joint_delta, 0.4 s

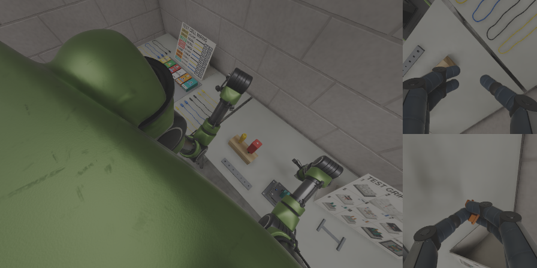R joints -2 12 92 -2 -110 8, 600 -228 104, 55 -11 -83, 83 -7 55, 0, tips 0 -8 145, 12 3 145, -12 13 147. L joints 4 11 130 -23 -105 -157, 492 292 301, 0 0 -100, 77 64 0, 29, tips 0 24 145, 12 -22 146, -12 -23 147. Torso joints 724. Base. Camera 74 46 888, 28 33 -90, 75 -66 0

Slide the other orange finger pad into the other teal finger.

R561459575478502244500t500507497i500499500m500490496 L500500500500500500501t500500500i500500500m500500499 B500500500
